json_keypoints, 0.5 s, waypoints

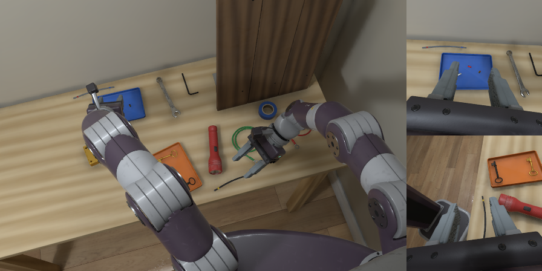R 364 118 149, -45 59 -67, 80 60 -1, 50. L 532 537 160, 73 15 -66, 20 -98 0, 50. Base. Camera -28 159 1255, 39 7 -92, 10 -99 -3
{"right": {"points": [417.9, 47.1, 229.6, 335.7, 97.2, 149.9, 391.9, 139.1, 149.0]}, "left": {"points": [443.8, 518.6, 239.3, 538.9, 502.5, 159.8, 525.1, 571.0, 160.2]}, "base": [0.0, 0.0, 0.000]}

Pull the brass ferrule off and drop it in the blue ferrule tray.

{"right": {"points": [417.3, 46.6, 229.5, 335.4, 97.2, 149.9, 391.8, 138.9, 149.2]}, "left": {"points": [443.6, 518.5, 240.0, 538.4, 501.7, 160.2, 524.8, 570.6, 160.4]}, "base": [-0.1, -0.1, 0.000]}
